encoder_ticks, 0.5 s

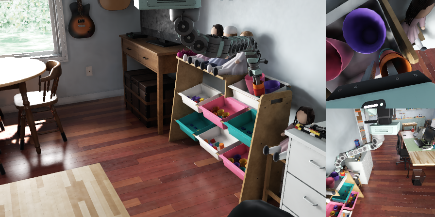R joints 18 26 -32 0 -21 -25 49, 711 308 872, 25 1 -97, -2 -100 -1, 33. Torso joints 466. Base. Camera -348 -1822 1632, 17 91 -37, 98 -19 -1
2253,2343,1686,2047,1805,1768,2609,33,466,0,0,2048

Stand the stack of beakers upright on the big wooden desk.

2226,2342,1703,2042,1797,1775,2611,38,466,0,0,2048
